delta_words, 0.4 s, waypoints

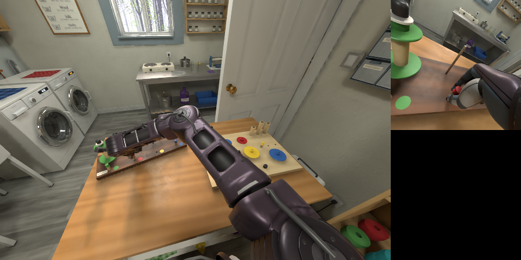R -302 490 405, -18 98 1, 3 -1 100, 2, tips 13 28 105, 13 49 105, 6 37 55, -9 35 49, -18 34 45. Base. Head -32 39. Camera 551, 0 64 77, 100 0 0

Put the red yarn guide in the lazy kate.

R left 1 down 8 away 1 close 2t500506499i501494498m499500501r500499501l500500500 B500500500 E500500
